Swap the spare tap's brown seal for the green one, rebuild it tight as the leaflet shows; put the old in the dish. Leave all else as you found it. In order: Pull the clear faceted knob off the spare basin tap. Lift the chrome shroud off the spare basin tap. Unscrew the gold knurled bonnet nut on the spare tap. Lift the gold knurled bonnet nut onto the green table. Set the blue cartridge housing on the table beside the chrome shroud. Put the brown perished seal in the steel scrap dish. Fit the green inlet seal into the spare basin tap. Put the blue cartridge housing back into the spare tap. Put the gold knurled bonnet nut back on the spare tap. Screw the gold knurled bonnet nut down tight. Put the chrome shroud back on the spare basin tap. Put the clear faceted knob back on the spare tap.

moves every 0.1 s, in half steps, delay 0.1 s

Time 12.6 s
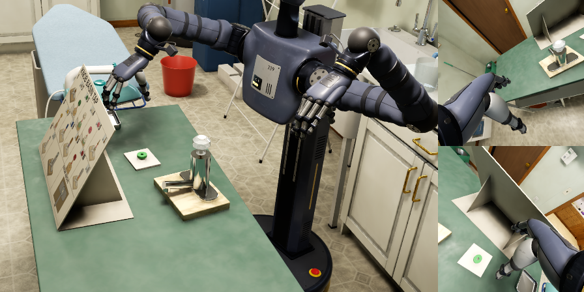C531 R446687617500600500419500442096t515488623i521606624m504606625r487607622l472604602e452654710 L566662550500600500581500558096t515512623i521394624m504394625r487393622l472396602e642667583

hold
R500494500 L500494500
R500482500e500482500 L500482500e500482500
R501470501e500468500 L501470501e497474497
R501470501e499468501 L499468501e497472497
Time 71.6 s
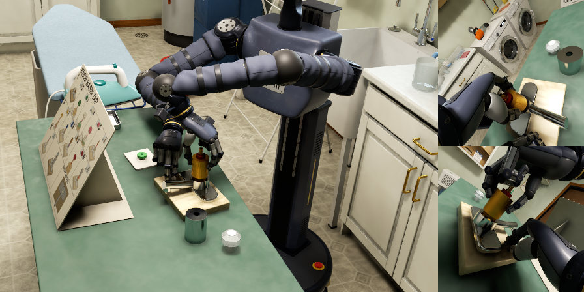C531 R480727583495585448494447415000t516548621i524552626m506551625r490541563l479540557e451710702 L500709575500600499403500523039t514481624i523427625m506427625r490457556l478459551e551645594

L498504493503502500500t503489498i500504499m500504499
L498504493503508500500t501497500i500501500m500501500
L498502493501522501500t500501500i500499500m500499500
L500502492501546501500t499502500i500497500m500497500e520474497
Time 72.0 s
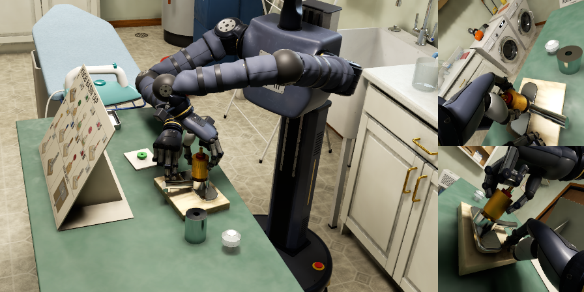C531 R480727583495585448494447415000t516548621i524552626m506551625r490541563l479540557e451710701 L500709575500600500403501525040t515482624i523427625m506427625r490457556l478459551e551645593

L498504493503570500500t499503500i500496500m500496500
L497504494501590499500t499503500m500496500
L497504494500602500500
L498504496501608501500e575482464
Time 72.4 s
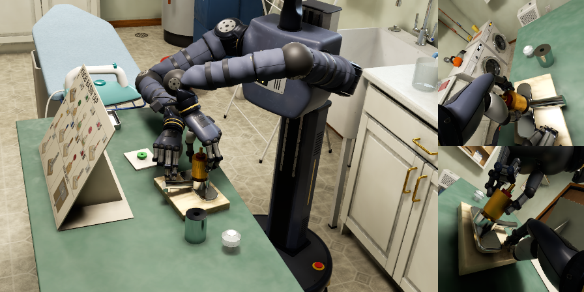C531 R480727583495585448494448415000t516548621i524552626m506551625r490541563l479540557e451710701 L500709575500600500434501575048t514486625i523423625m506423625r490457556l478459551e561637590

L497504497503608500500m500499500r500501502l500501501
L496504496500608500500t501499500i500499500m500499500r500503503l501503503
L497504494500608500500r500502506l500502505e592500466
L498504496501608499500r500501504l500501503
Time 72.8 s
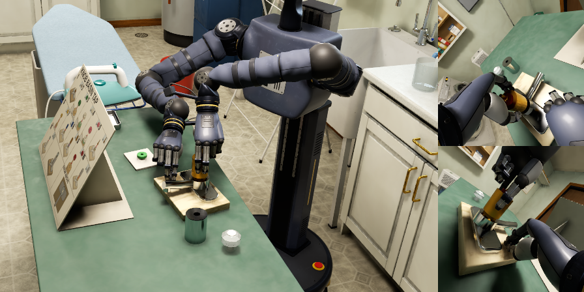C531 R480727583495585448494448415000t516548621i524552626m506551625r490541563l479540557e450711701 L500709575500600500501500600049t514486625i523423625m506422625r490459558l478460552e575636583

L498504496501606499500r500500503l500500502e592522469
L497504494501598501500i500499500r500500502l501500502
L497504494501592501500r500500502
L497504494503584500500r500500502e549532486
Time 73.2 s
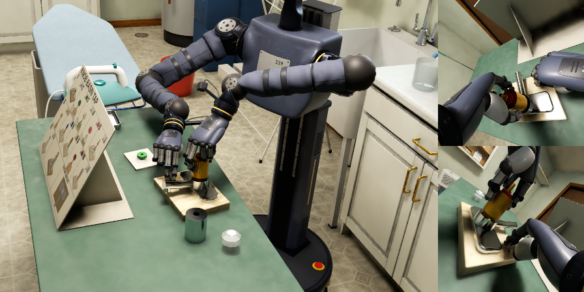C531 R480727583495585448494448415000t516548621i524552626m506551625r490541563l479540557e451710702 L500708575500600499579500562049t515486625i523422625m506421625r490460562l479461556e598642575

L497506494503576500500r500500502l500500502
L496504493501572501500r500500502
L496504493500574500500r500500502l500500502e509564481
L497504494500576500500e495572482
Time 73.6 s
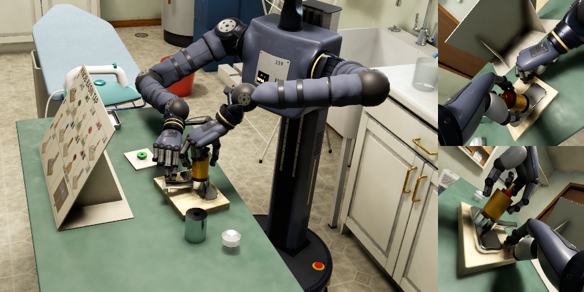C531 R480727583495585448494448415000t516548621i524552626m506551625r490541563l479540557e451710702 L500708575500600500599500515049t515486625i523421625m506421625r490460565l479461558e602648573

L500506494501578499500
L498506496501586499500
L496504496500592500500
L496504496500598500500
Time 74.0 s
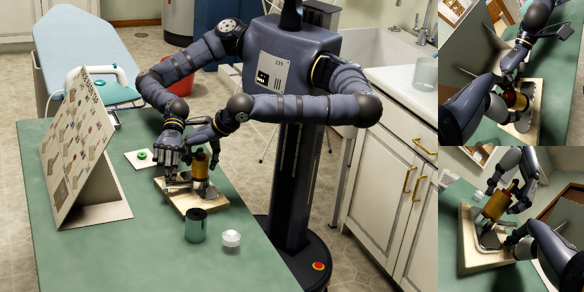C531 R480727583495585448494448415000t516548621i524552626m506551625r490541563l479540557e451710702 L500709575500600500590500456049t515486625i523421625m506421625r490460566l479461559e598662570

L497504497500606500500e400516513
L497506497500610500500
L497504494499608499500
L498504496499592499500e399492537
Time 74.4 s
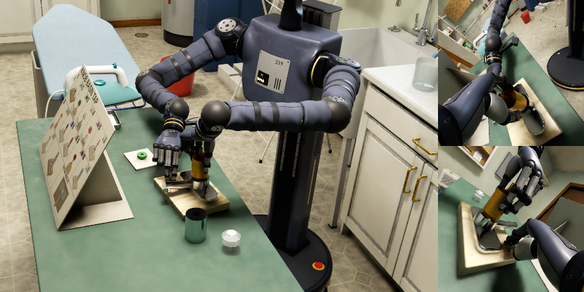C531 R480727583495585448494448415000t516548621i524552626m506551625r490541563l479540557e451710702 L500709575499600500532500405049t515486625i523421625m506421625r490460566l479461559e578667573

L497504497500568497500
L497502494499552499500
L497504494499550499500e454482531
L497504494499542499500e464466530
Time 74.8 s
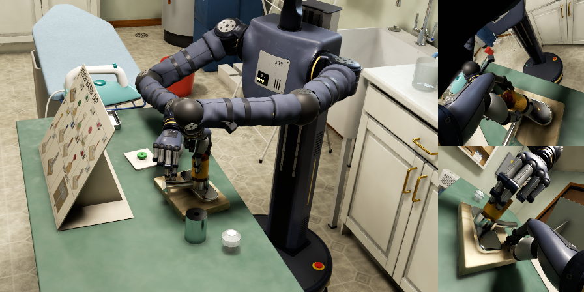C531 R480727583495585448494448415000t516548621i524552626m506551625r490541563l479540557e451710701 L500709575499600501476501403049t515486625i523421625m506421625r490460566l479461559e561666580

L497502494499522499500
hold
hold
hold
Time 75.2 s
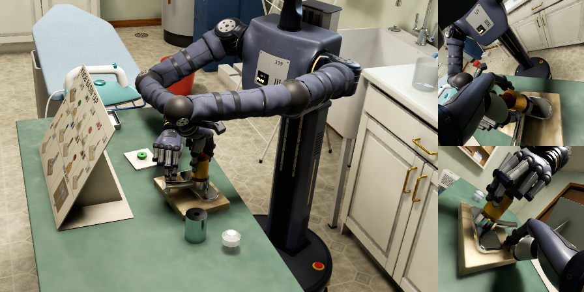C531 R480727583495585448494448415000t516548621i524552626m506551625r490541563l479540557e451710701 L500709575500600500458500409049t515486625i523421625m506421625r490460566l479461559e556662584

L497504494500494500500t500495500i500505500m500505500
L498504496500486500500
L498502496500472500500t500495500m500505500
L497502494501456499500t500496499i500501500e538494480
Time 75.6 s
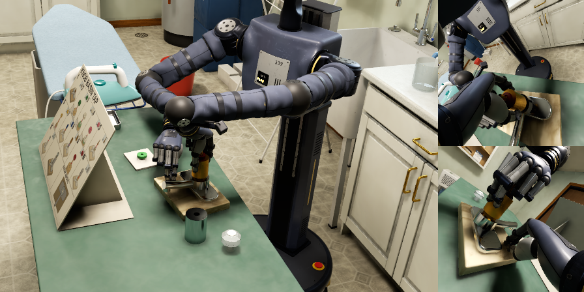C531 R480727583495585448494448415000t516548621i524552626m506551625r490541563l479540557e451710701 L500709575500600500465499406042t515482625i523425625m506425625r490460566l479461559e559662582

L497504494500428500500t502481496i499508499m500508498r500500498l500500498
L497504494500402500500t504466489i499516496m499516494r500500497l501500497e602488456
L500502494501390501500t505462487i498519496m499519493
L498502496501386501500t504467489i498516496m499517494r500500497l501499497e619480469
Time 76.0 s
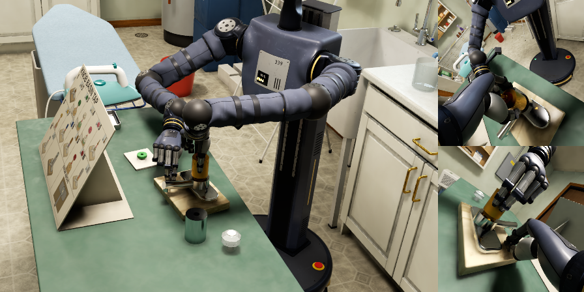C531 R480727583495585448494448415000t516548621i524552626m506551625r490541563l479540557e451710702 L500709575501600499524499403038t514479624i524426625m506426625r490460564l479461557e578659574

L498502496501386501500t505469490r500500497
L497502494501390501500t504475493i499513497m500513496l500500498e595460495
L497502494500402503500t503482496i499509498m500510497r500500497l500500498
L497502494499414501500t502487498i499507499m501507498l500500498e543438516
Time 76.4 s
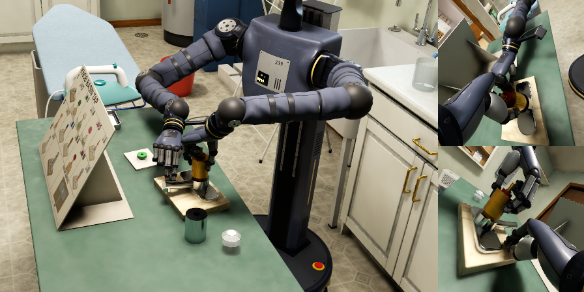C531 R480727583495585448494448415000t516548621i524552626m506551625r490541563l479540557e451710702 L500709575501600500584499445038t515479624i523426625m506427625r491460561l479460555e595654572

L496502496500420500500t501492499i499505500m500505499r500499497l500499498
L496502496500426500500t501494499i500504500m500504499l500499498e498416534
L497504494500432500500
L497504494500434500500t501490499i499505499m500505499r499499499l500499499e464408554
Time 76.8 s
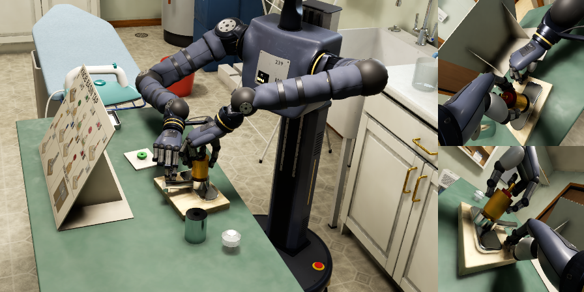C531 R480727583495585448494448415000t516548621i524552626m506551625r490541563l479540557e451710702 L500708575500600499600500504040t515481624i524426626m506426625r491459558l479460552e600638577

L497502494501434501500t501487498i499506499m500507499e461428548
L497504494503436500500t501482497i499508499m500508498r499499499e470470524
L498504493501436499500t501483497r500499499e477502501
L498504493500430500500t501486498i499506499m500507498e476522488
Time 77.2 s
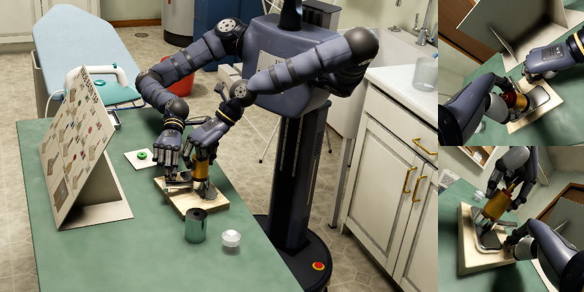C531 R480727583495585448494447415000t516548621i524552626m506551625r490541563l479540557e451710701 L500708575500600500587500550039t515480624i524427625m506427626r490458557l478459551e593625585

L496504493500412500500t501489498i499505499m500505498r500499499e460540482
L496504493500396500500t501492499i499504499m500504499e432530497
L497504492500388500500t501493499i499502499m500503499r500499500e410506523
L497504494500386500500r500500501l500500501e401498536
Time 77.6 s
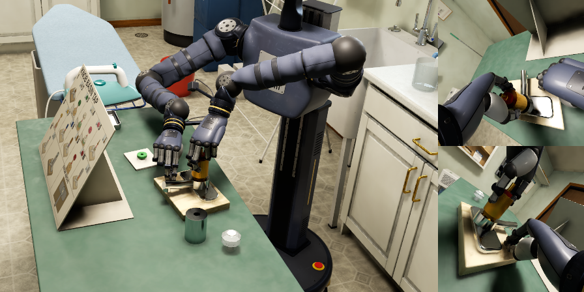C531 R480727583495585448494448415000t516548621i524552626m506551625r490541563l479540557e451710701 L500708575500600500529500596040t515482625i524427625m506428625r490457556l478459551e578630585

L497504494501386499500t502488498i499502499
L497504494501388499500t503484497i499505499m500504498e416538520
L498504493501388499500t504480496i499506499m500506498r500500499l500500499
L498504493501386499500t504480496i499507499m500507498
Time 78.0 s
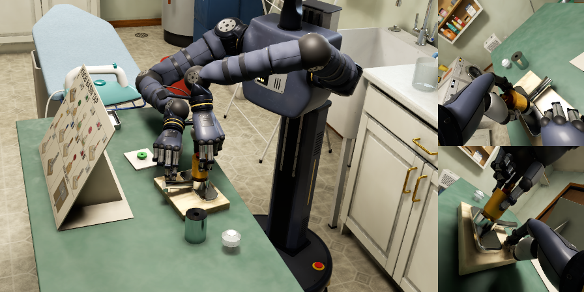C531 R480727583495585448494447415000t516548621i524552626m506551625r490541563l479540557e451710701 L500708575500600500456500590040t514482624i523427625m506428625r490457557l478459552e564634590

L498504493501386499500t504479496e437544523
L498504493500402500500
L498504493500444500500t504481496
Lt505483497i500506499
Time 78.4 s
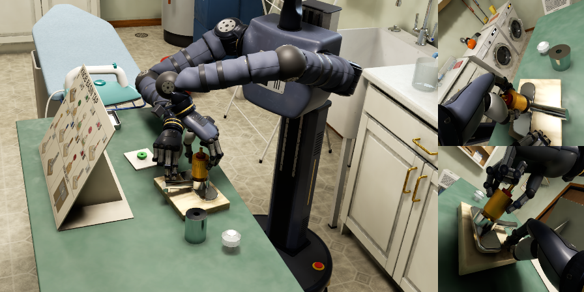C531 R480727583495585448494447415000t516548621i524552626m506551625r490541563l479540557e451710701 L500708575500600499405501530039t513481624i523428625m506428625r490458556l478459551e551643594

Lt505484497m500506498r500499500
Li500505499
L498504493501502501500t503490498i499503499m500504499
L498504493501508501500t500498500i500501500m500501500r500501500
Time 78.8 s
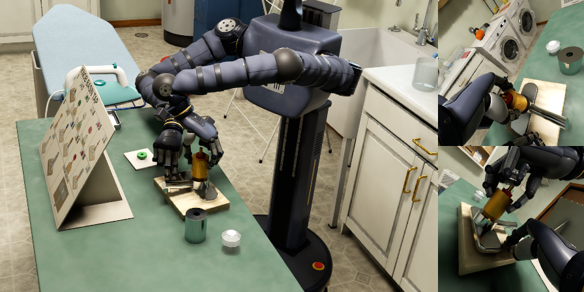C531 R480727583495585448494447415000t516548621i524552626m506551625r490541563l479540557e451710701 L500708575500600499403501523039t514481624i524428625m506428625r490457556l478459551e550645594

L500504492503522500500t500501500i500499500m500499500r500501500e507484501
L497504492503546500500t500502500i500497500m500497500
L496504493501570501500t500502500i500496500m500496500
L497504494501590501500t499503500i500496500m500496500
